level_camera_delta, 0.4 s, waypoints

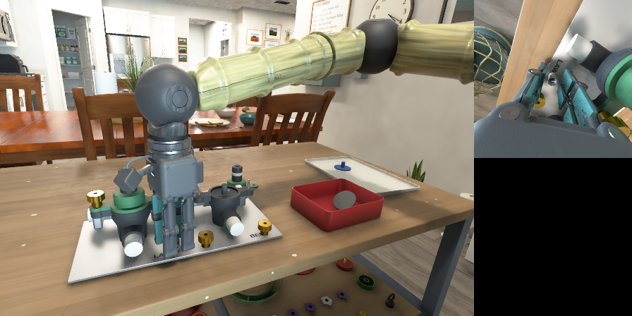R -96 267 384, 0 100 0, -56 1 83, 30. Camera 1105, 1 31 95, 100 -4 0

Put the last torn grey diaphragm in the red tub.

R502460505500501500500
